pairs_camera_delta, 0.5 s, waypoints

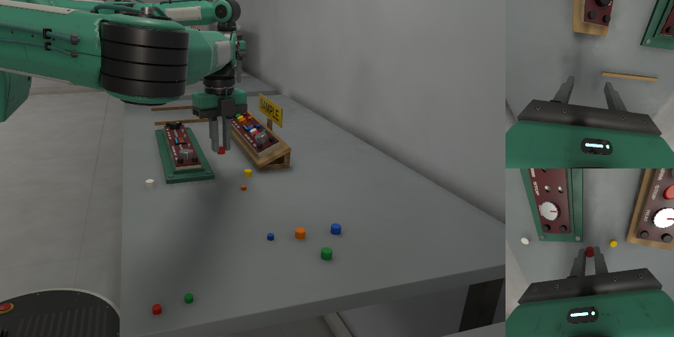R -71 -52 935, 0 93 37, 88 -18 44, 17. L -81 -292 1359, 0 93 38, -98 8 -20, 60. Base. Camera 1179, 0 -93 -37

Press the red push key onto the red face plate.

R: position x=-87 y=-27 z=+63 rotation rx=-0.1 ry=+10.2 rz=+4.4 grip=-9 | L: position x=+0 y=+0 z=+0 rotation rx=+0.1 ry=+0.0 rz=+0.0 | base forward=+0 left=+0 turn_left=+0.0
